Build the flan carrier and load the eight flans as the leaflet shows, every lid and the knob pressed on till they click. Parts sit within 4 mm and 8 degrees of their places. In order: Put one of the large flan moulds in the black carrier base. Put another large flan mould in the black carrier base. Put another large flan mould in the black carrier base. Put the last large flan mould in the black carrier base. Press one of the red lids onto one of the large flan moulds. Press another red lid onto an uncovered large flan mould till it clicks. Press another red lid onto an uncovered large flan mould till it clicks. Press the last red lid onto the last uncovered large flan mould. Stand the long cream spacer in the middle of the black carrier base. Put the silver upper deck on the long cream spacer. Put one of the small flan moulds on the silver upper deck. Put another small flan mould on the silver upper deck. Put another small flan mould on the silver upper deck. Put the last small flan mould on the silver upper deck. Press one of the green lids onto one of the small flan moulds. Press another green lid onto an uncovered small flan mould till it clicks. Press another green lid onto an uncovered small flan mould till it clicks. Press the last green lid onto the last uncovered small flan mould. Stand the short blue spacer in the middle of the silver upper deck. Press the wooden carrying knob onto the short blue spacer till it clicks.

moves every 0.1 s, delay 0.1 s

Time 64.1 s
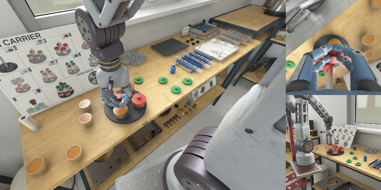C548 R480589320500600500400500493000t519491644i518507643m482515646r482486646e533468268

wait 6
R500505495
R500510491
R499515490
R499516493
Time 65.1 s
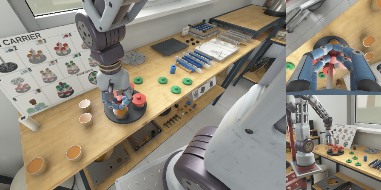C548 R480590318500600500400500492000t519491644i518507643m482515646r482486646e532468268

R500514496
R500511498
R500509500
R500509500
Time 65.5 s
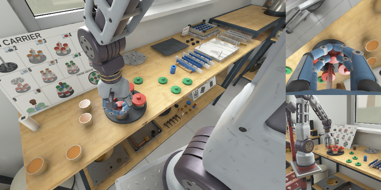C548 R480597316500600500400500492000t519491644i518507643m482515646r482486646e529468271

R500508500
R500509500
R500509500
R500511500
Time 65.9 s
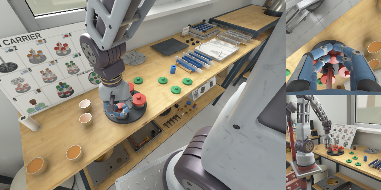C548 R479599316500600500400500493000t519491644i518507643m482514646r482485646e528468272

R500511500
hold
R501510500
hold
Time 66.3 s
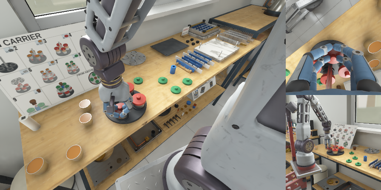C548 R479599316500600501400500493000t519491644i518507643m482514645r482485645e527468272

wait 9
R501505500
R501501500t500497500i500503501m500495499r500506499
R501498500t500491502i500510503m500502501r500498501
R500495500t500487502i500515503m500508501r500492501
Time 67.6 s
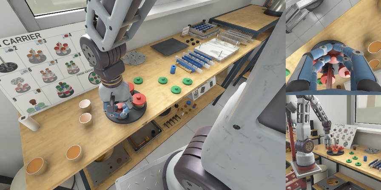C548 R479599316500600501400500492002t519490645i518508643m482515645r482485645e528468272

R500493500t500489502i500513503m500508501r500492501
R499491500m500507501r500493501
R498487500m500503500r500497500
R492482499m500501500r500499500
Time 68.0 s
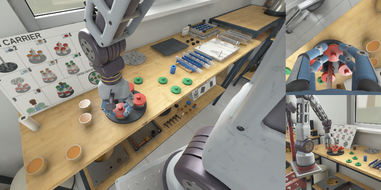C548 R479596316500600500400500492029t519478647i518522647m482523647r482477647e529468271

R477483497
R460487495
R449491494
R444493494
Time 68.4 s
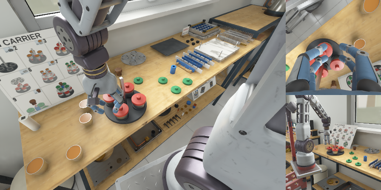C548 R468590315501600500400501492029t519477647i518523647m482523646r482477646e528468270

R442496495
R442497495500499501500
R443497495
R442497495500498501500
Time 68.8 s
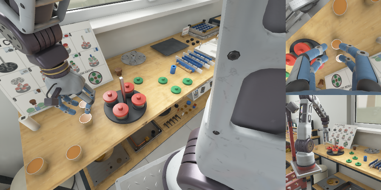C548 R445588313501600500400501492029t519477647i518523647m482523646r482477646e515470276

R442498495
R442498496500498501500
R442498496
R442499496
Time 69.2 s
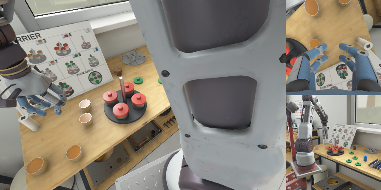C548 R418587311501600500401501489029t519477647i518523647m482523646r482477646e495478280

R443503496500499501500
R445507497500498501500
R456512497
R470515497
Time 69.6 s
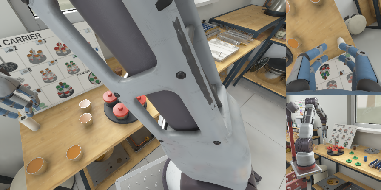C548 R399588310500600500401500488029t519477647i518523647m482523646r482477646e482485282

R485513498
R495508500
R500503500
hold
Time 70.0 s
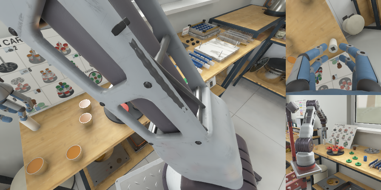C548 R393593310500600500401500488029t519477647i518523647m482523646r482477646e474490283

R500501500
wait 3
R501506499499500499500t500504500i500496500m500497500r500503500
R501512498t500506500i500495500m500496500r500505500
R501515498t500506500i500495500m500496500
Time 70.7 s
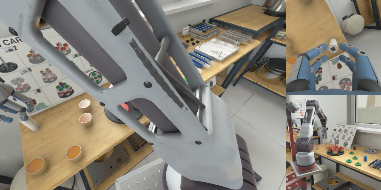C548 R393594310500600500401500488026t519479647i518521647m482522646r482478646e474491284

R501512499t500506500i500495500m500496500r500505500
R500508500t500506500i500495500m500496500r500505500
Rt500506500i500495500m500496500r500505500
Rt500506500i500494500m500495500r500505500
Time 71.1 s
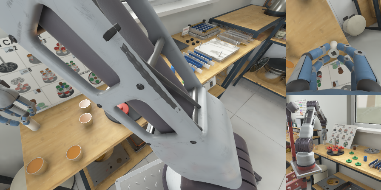C548 R394599309501600499401501488012t519487647i518515647m482517646r482484646e472492284

Rt500506500i500494500m500495500r500505500
Rt500506500i500494500m500495500r500505500
Rt500501500i500494500m500501500r500501500
Rt500502499i500497499m500498499r500502499
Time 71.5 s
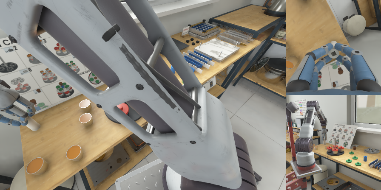C548 R393599309501600500401501488002t519492647i518511647m482514647r482488647e473492284

Rt499505497i500493496m500493497r500507497
Rt499509496i500488494m500487495r500512495
R501494501i500490495m500489496r500511496
R504485502t500507497
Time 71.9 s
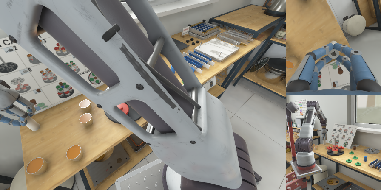C548 R393599309501600499401501488000t519494646i518508646m482512646r482489646e473491284

R513475505
R526470510
R537468515500499500500
R542470517
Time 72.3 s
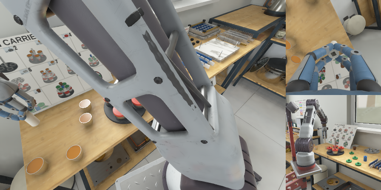C548 R399590311500600500401500488000t519495646i518508646m482512646r482489646e479487284

R545473518500499500500i500490496m500490496r500511496
R546475519500499500500t499508497i500489495m500488496r500512495
R547476519t499508496i500488494m500488495r500513494
R547477518500498499500t499509496i500487494m500487495
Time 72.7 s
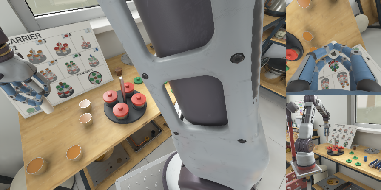C548 R416579318499600499401499486000t519495646i518508646m482512646r482489647e495478283

R548477518r500513494
R548478518
R548478518501499499500
R548478518501498499500
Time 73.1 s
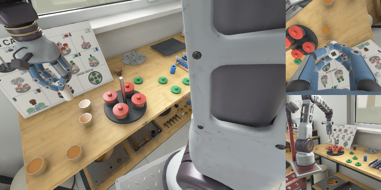C548 R438569326500600499401500484000t519495646i518508646m482512646r482490646e514471279

R548477518
R548478518500499500500
R548478517500499500500
R548479517500499499500
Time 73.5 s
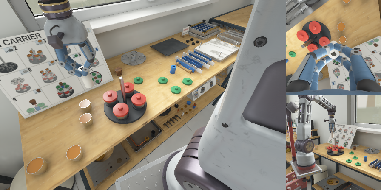C548 R455561333499600500402499482000t519495646i518508646m482512646r482490646e524469274

R547480517500499499500
R545483517500499499500
R536490513
R523500509
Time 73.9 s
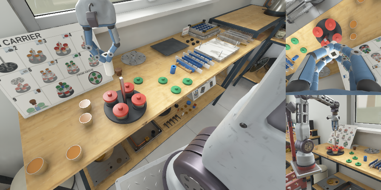C548 R476552340499600500402499481000t519495646i518508646m482512646r482490646e534467267

R511507504
R503508502
R500505500
hold
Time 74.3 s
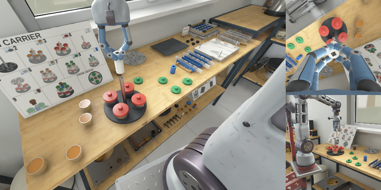C548 R481554341500600500402500480000t519495646i518508646m482512646r482490646e534467267

R500501500
hold
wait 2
R501500494501500500500
R501500488502500500500
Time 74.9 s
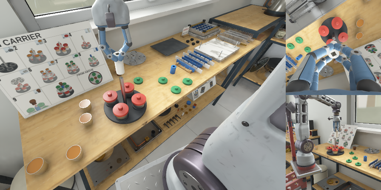C548 R481555341500600500402500481000t519495646i518508646m482512646r482490646e534467267

R502501486
R501502490501500499500
R501504494
R500505497
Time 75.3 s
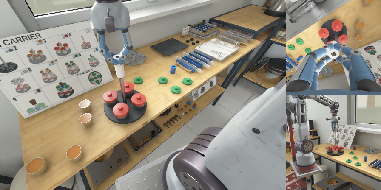C548 R481556337501600502402501481000t519495646i518508646m482512646r482490646e537467264

R500506499
R500506500
R500508500
R500508500
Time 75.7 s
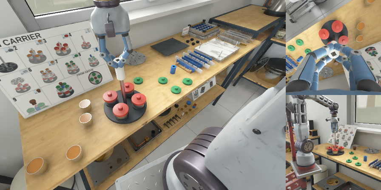C548 R481558336501600502402501481000t519495646i518508646m482512646r482490646e536467264

R500506500
hold
hold
hold
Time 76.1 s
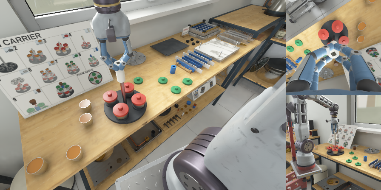C548 R481560336501600502402501481000t519495646i518508646m482512646r482490646e536467265

R500511500
R500523501
R500534501
R500537500
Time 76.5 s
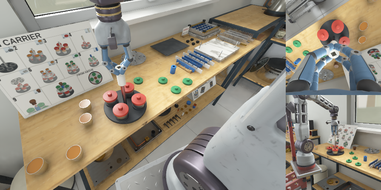C548 R481568336501600502402501481000t519495646i518508646m482512646r482490646e534467267

R499540500
R499540501
R499540501
R500539501
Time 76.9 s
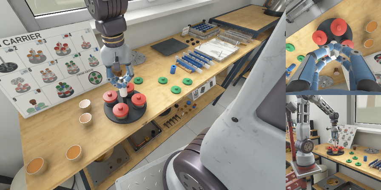C548 R481582336501600502402502481000t519495646i518508646m482511646r482490646e530468272

R499535501
R499527501
R499517501
R499509501
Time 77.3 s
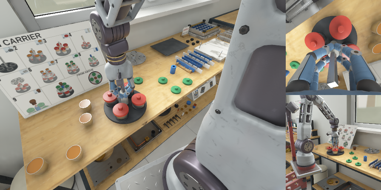C548 R481595336501600502402502481000t519495646i518508646m482511646r482490646e524469280

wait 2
Rt499508496m500489495r500512495
R500500501t499502498i500494497m500495497r500506497
R500499501t499490500i500507500m500505500r500495500
R499497501t499482501i500515501m500512501r500487501
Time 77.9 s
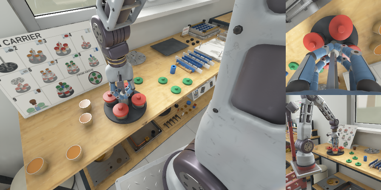C548 R481596336501600502402501481000t519493646i518508646m482512646r482489646e524469280

R499486501t499481501i500517501m500513501r500486501
R500474500t500487501i500515501m500511501
R501460499t500496500i500506500m500505500r500496500
R500452500i500501500m500501500
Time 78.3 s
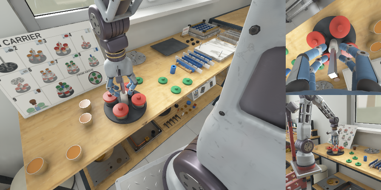C548 R481587336501600502402501481035t518475647i518525647m482525647r482476647e528468275

R499450505t500501500
R498456512500500500500
R497469526500501500500
R495482540501501500500
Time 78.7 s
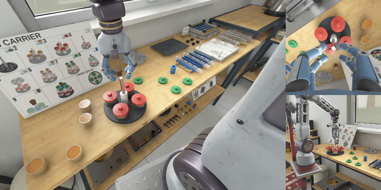C548 R481570340500600503402501481033t518476647i518525647m482524647r482476647e532468270

R495497551501502500500
R497505554
R498512555501502500500
R499514555502502501500
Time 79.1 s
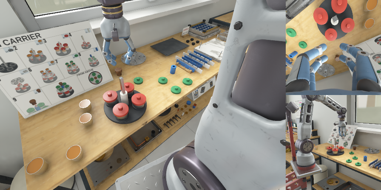C548 R479569360500600503401501483033t518476647i518524647m482524647r482476647e526469281

R500517554
R501519553502502500500
R501520553502502500500
R502521552503502500500
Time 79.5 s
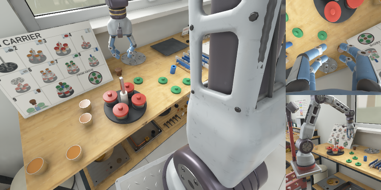C548 R480577384500600505401501486033t518476647i518524647m482524647r482476647e518477303

R503521552503502501500
R503522552
R503522552502502500500
R503523551502502500500
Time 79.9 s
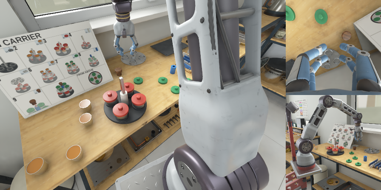C548 R481586406500600507401500488033t518476647i518524647m482524647r482476647e514487320

R504523551502502500500
R505525551502502501500
R505526549
R505527546502501500500
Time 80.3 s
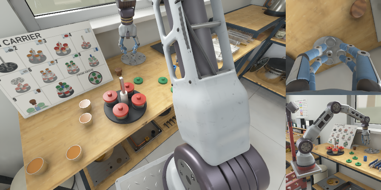C548 R483594424499600509400500491033t518476647i518524647m482524647r482476647e512497333

R504527537502501500500
R503525525
R502517513
R500510505
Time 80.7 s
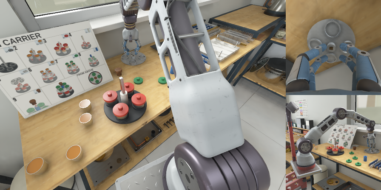C548 R485606437499600510400500492033t518476647i518524647m482524647r482476647e511512346

hold
R500502499
hold
hold
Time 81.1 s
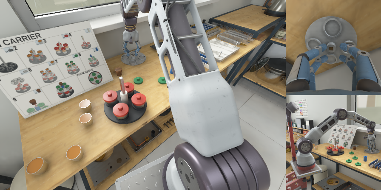C548 R485606438499599510400500492033t518476647i518524647m482524647r482476647e511512346

hold
R503506499t500504500i500496500m500496500r500504500
R506512498t500506500i500495500m500495500r500505500
R505514499t500506500i500495500m500495500r500505500
R502511499t500506500i500495500m500495500r500505500
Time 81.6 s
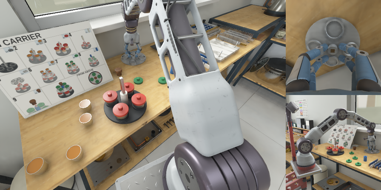C548 R486609437499599510400500492025t518480647i518521647m482521647r482479647e512512346

R500507500t500506500i500495500m500495500r500505500
Rt500506500i500495500m500495500r500505500
Rt500506500i500494500m500495500r500505500
Rt500506500i500494500m500495500r500505500
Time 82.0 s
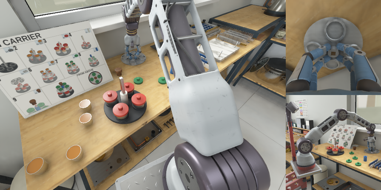C548 R486612437499599510400500492012t518487647i518515647m482515647r482485647e512513347

Rt500506500i500494500m500495500r500506500
Rt500501500i500494500m500500499r500501500
Rt500500499i500494499m500500499r500500499
Rt500503499i500498499m500497499r500504499
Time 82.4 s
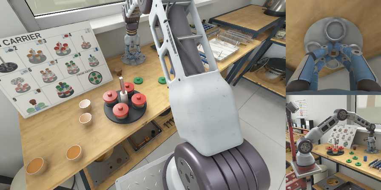C548 R486612437499599510400500492003t518491648i518510647m482514647r482487648e512513347

Rt500509497i500491496m500489497r500512496
Rt500514494i500485492m500482493r500519492
Rt500513494i500483492m500481492r500520491
R500497500t500509496i500487494m500485494r500516493
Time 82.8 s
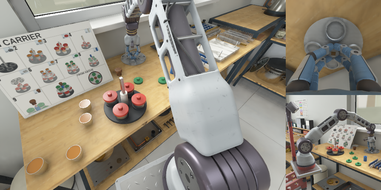C548 R486612437499599510400500492000t519495646i518507646m482511646r482489647e512513347

R500491499
R499482494t499508496
R498474485500499500500t499510495i500485493m500485493r500517492
R497468474500496500500t499511494i500483492m500483492r500519491
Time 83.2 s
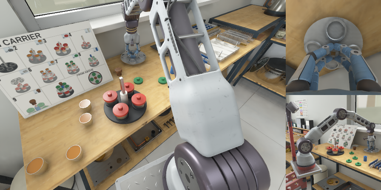C548 R486608435499599510400500492000t519495646i518507646m482510646r482489647e512511346

R496465463500493500500t499512494i500482491m500481491r500521490
R496465454500490500500i500482490
R496467450500489500500r500520490
R497469449500488500500t499512494
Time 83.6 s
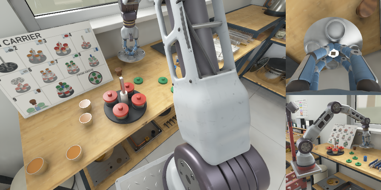C548 R484593417498599511402500479000t519496646i518507646m482509646r482490646e514493329

R498470448499488500500
R499470447499487500500
R499471447499487500500
R499473446500487500500
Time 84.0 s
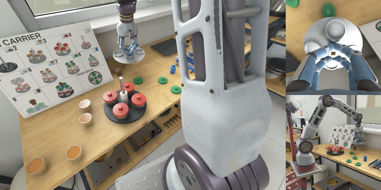C548 R483583399496599510407500465000t519496646i518507646m482509646r482490646e517483315

R499474446499487500500
R499475445499487499500
R500476446499488499500
R500477444500488500500
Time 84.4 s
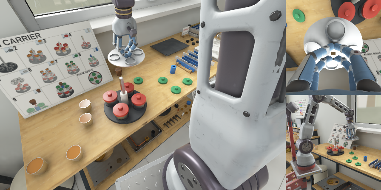C548 R483572374495599509415501447000t519496646i518507646m482509646r482490646e524472290

R500478444500488500500
R500481444499489500500
R499485444499491500500
R499490447499494500500
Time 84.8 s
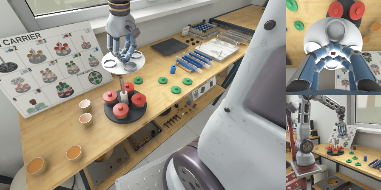C548 R482564351493599509424500435000t519496646i518507646m482509646r482490646e533468271

R499496454499497500500
R499504467
R499510480
R499511491
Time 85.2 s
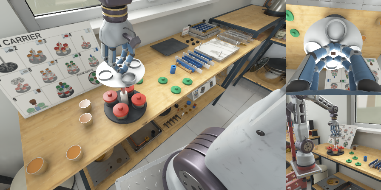C548 R482565337493599508426500433000t519496646i518507646m482509646r482490646e538467262

R499508497
R500504500
hold
R500500500
